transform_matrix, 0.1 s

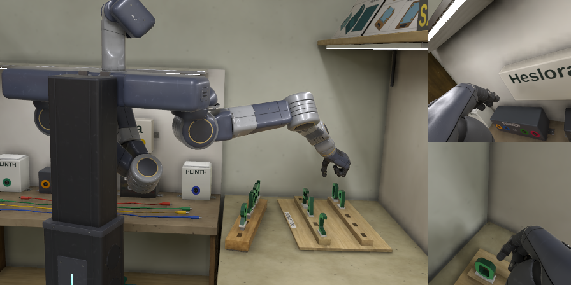R 680 -536 1021, 45 22 -87, 44 -90 0, 25, tips 15 19 124, 15 75 125, 6 43 74, -10 40 66, -22 39 60. L 387 228 1182, 34 20 -92, -53 -77 -36, 96, tips 15 12 123, 21 -106 124, 4 -106 125, -13 -107 122, -28 -104 102. Base. Camera -1126 -644 1462, 94 29 -19, 30 -95 3
right matrix: 0.778 0.439 0.448 0.680 0.382 -0.898 0.216 -0.536 0.498 0.003 -0.867 1.021; gripper: 0.025; thumb: 0.015 0.019 0.124; index: 0.015 0.075 0.125; middle: 0.006 0.043 0.074; ring: -0.010 0.040 0.066; little: -0.022 0.039 0.060
left matrix: 0.780 -0.526 0.338 0.387 -0.605 -0.771 0.198 0.228 0.157 -0.359 -0.920 1.182; gripper: 0.096; thumb: 0.015 0.012 0.123; index: 0.021 -0.106 0.124; middle: 0.004 -0.106 0.125; ring: -0.013 -0.107 0.122; little: -0.028 -0.104 0.102
base: 0.000 0.000 0.000

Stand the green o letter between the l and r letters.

right matrix: 0.817 0.335 0.469 0.702 0.291 -0.942 0.165 -0.548 0.497 0.002 -0.868 1.011; index: 0.015 0.074 0.125; middle: 0.006 0.044 0.074; little: -0.021 0.039 0.060
left matrix: 0.780 -0.526 0.338 0.387 -0.605 -0.771 0.197 0.228 0.157 -0.359 -0.920 1.182
